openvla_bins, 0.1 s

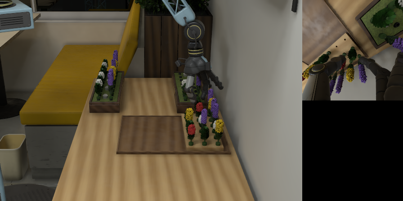R 198 -16 1733, 9 95 30, 67 -28 69, 41, tips 0 -34 176, 30 125 157, 0 31 178, -30 125 157. Base. Camera 780, 0 -92 -39

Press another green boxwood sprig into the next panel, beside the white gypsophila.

128 131 129 128 128 128 68 128 128 128 128 128 128 128 128 128 128 128 128 128 128 128
